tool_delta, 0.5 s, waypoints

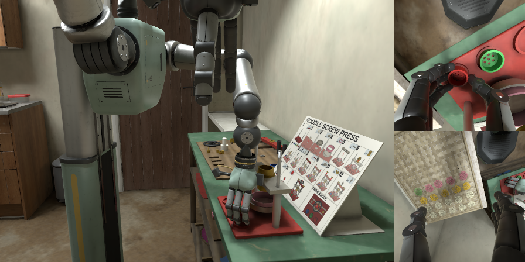R 19 29 398, 0 100 0, 15 0 99, 126, tips 0 -75 145, 23 74 147, 0 74 147, -23 74 147. L 126 427 773, -5 100 -7, 46 9 88, 35, tips 0 24 145, 23 -17 145, 0 -28 147, -23 -19 145. Base. Camera 469, 0 22 98, 100 1 0

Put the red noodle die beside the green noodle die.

R500499500 L499498502493500500485t500492498i500500500m500511497r500500500 B500500500
